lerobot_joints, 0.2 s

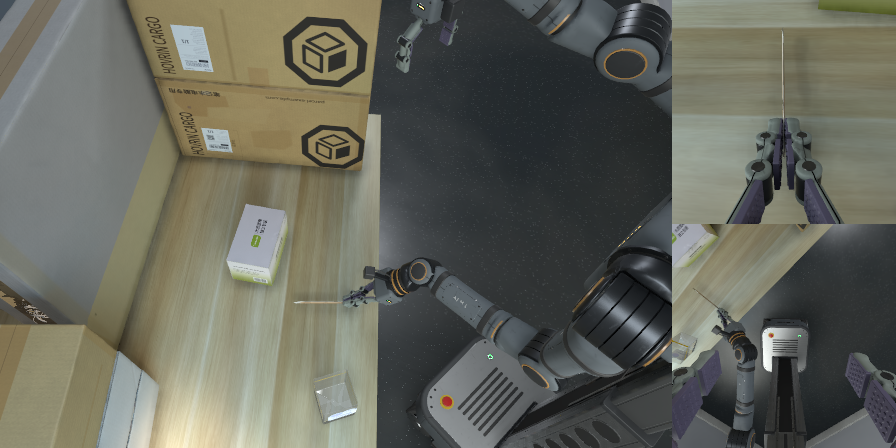R joints 110 -23 3 8 -112 24, 606 25 589, 0 0 -100, 0 -100 0, 106. L joints -5 -9 78 -58 -51 -106, 485 285 32, 47 57 -68, 75 -66 -3, 1. Torso joints 832. Camera 166 662 1204, 37 -37 -85, -66 -75 3
{"right_j1.pos": 110.0, "right_j2.pos": -22.7, "right_j3.pos": 3.4, "right_j4.pos": 8.1, "right_j5.pos": -111.8, "right_j6.pos": 24.5, "right_grip.pos": 100, "left_j1.pos": -4.7, "left_j2.pos": -9.0, "left_j3.pos": 77.8, "left_j4.pos": -57.7, "left_j5.pos": -51.3, "left_j6.pos": -106.1, "left_grip.pos": 1, "t1.pos": 832.1}

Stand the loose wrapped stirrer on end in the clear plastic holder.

{"right_j1.pos": 109.7, "right_j2.pos": -22.7, "right_j3.pos": 3.9, "right_j4.pos": 8.0, "right_j5.pos": -112.0, "right_j6.pos": 24.5, "right_grip.pos": 100, "left_j1.pos": -4.7, "left_j2.pos": -9.2, "left_j3.pos": 77.8, "left_j4.pos": -58.1, "left_j5.pos": -51.4, "left_j6.pos": -106.0, "left_grip.pos": 0, "t1.pos": 832.3}
